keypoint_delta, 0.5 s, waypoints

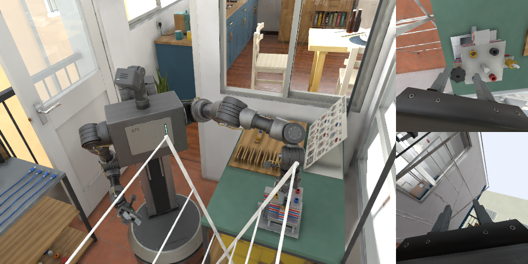R -369 1077 798, 45 -55 -70, -73 -68 7, 50. L 290 879 737, 0 100 0, 69 0 73, 55. Base. Camera 1862, -4 59 80, 100 6 0

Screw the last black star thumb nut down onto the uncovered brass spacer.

R500500500 L467446661465499525537500477 B500500500
